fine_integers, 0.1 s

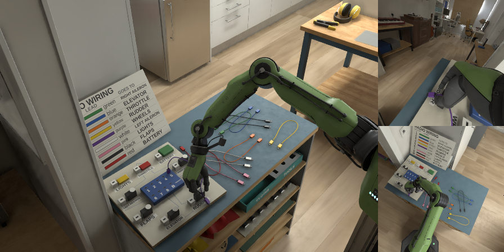R 475 -395 943, -13 32 -94, 92 39 0, 11, tips 15 28 124, 15 64 125, 6 44 74, -10 40 65. Base. Camera 824 313 1941, -30 -69 -66, -90 44 -4
47472,-39454,94278,-15584,-23660,-2834,1051,1524,2842,12404,1539,6423,12515,635,4364,7395,-979,4001,6534,0,0,0

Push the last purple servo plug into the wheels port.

46983,-38722,92777,-15332,-24561,-2651,532,1525,3148,12363,1540,6131,12474,627,4316,7369,-981,3999,6581,10,0,-1
